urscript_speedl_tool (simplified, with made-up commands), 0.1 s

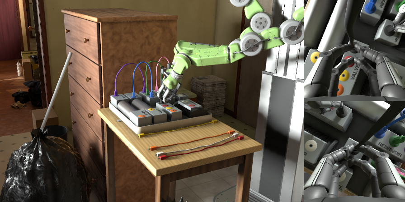R 97 528 1772, -29 88 -38, -83 -3 56, 1, tips 19 -6 146, 18 11 146, -18 5 145, -18 -5 145. L 67 527 1637, -35 88 32, 70 1 72, 2, tips 19 7 145, 18 -11 146, -18 -5 147, -18 5 147. Base. Camera 636, 0 31 95, 100 0 0

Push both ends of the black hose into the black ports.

right: speedl(in_tool([0.001, -0.004, -0.002, 0.00, 0.00, 0.00]), a=5)
right: rq_move(255)
right: set_thumb([0.000, 0.000, 0.000])
right: set_index([0.000, 0.000, 0.000])
right: set_middle([0.000, 0.000, 0.000])
right: set_ring([0.000, 0.000, 0.000])
left: speedl(in_tool([-0.002, 0.000, -0.003, 0.00, 0.00, 0.00]), a=5)
left: rq_move(255)
left: set_thumb([0.000, 0.000, 0.000])
left: set_index([0.000, 0.000, 0.000])
left: set_middle([0.000, 0.000, 0.000])
left: set_ring([0.000, 0.000, 0.000])
set_base([0.000, 0.000, 0.00])
